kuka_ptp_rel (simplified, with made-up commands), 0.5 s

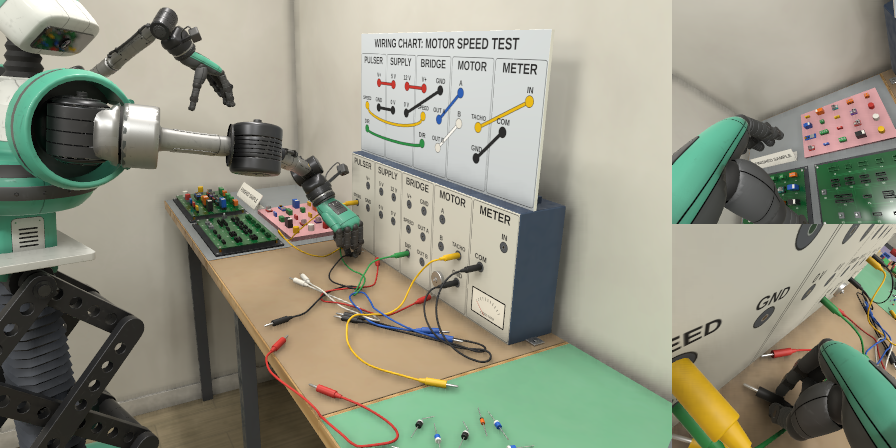R joints 86 27 -102 63 56 -89 136, 620 -276 19, 15 0 -99, -2 -100 0, 1, tips 15 35 124, 16 59 125, 6 44 65, -10 42 57, -22 41 52. L joints 98 40 -62 108 66 -100 58, 512 113 353, 0 0 -100, -100 0 0, 96, tips 15 12 123, 21 -106 124, 4 -106 125, -13 -107 122, -28 -104 102. Torso joints 254. Base. Camera -320 -1164 510, 67 67 -31, 70 -71 -1

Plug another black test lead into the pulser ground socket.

R: PTP_REL {A1 2.17, A2 2.65, A3 3.69, A4 3.98, A5 2.62, A6 -4.13, A7 2.62}
R: GRIP(0.0)
R: SET_index({index_x -0.3, index_y -0.9, index_z -0.3})
R: SET_middle({middle_x 0.1, middle_y -0.1, middle_z 1.0})
R: SET_ring({ring_x 0.0, ring_y -0.2, ring_z 1.0})
